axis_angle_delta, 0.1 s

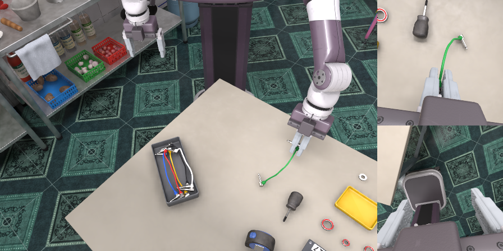R 386 -219 220, 0 0 -100, 0 -100 0, 94. L 667 258 125, 29 -18 -94, -43 -90 4, 9. Camera 1136 94 832, -59 -17 -79, -15 98 -9

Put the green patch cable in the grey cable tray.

right position: 0.0 0.0 0.0; rotation: 0.48 -0.88 -0.02 0.1
left position: 1.7 -2.9 2.1; rotation: -0.40 -0.18 0.90 7.0; gripper: 0.0
